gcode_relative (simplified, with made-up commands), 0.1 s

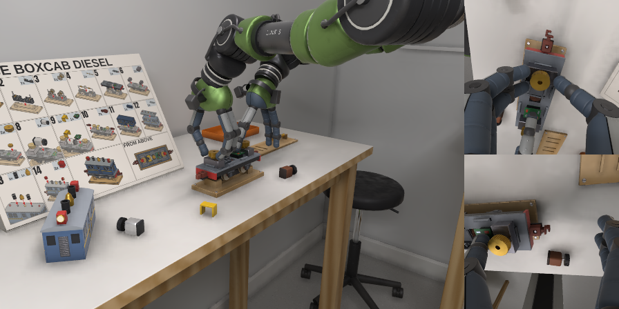R 554 -97 68, 1 14 -99, -2 -99 -14, 126, tips 0 -75 146, 12 74 146, -12 74 146. L 558 56 88, -4 -1 -100, 99 10 -4, 29, tips 0 23 146, 12 -22 146, -12 -22 147. Base. Camera 26 689 351, 58 -76 -31, -79 -61 2

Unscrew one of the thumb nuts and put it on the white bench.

T1 G91 G1 X0.0 Y0.0 Z0.0 A0.0 B0.0 C0.0 S117.2
T2 G91 G1 X0.0 Y0.0 Z0.0 A0.0 B0.0 C0.0 S20.5
T2 M100 (thumb) 0.0 -3.0 0.0
T2 M100 (index) 0.0 2.1 0.5
T2 M100 (middle) 0.0 2.9 0.0
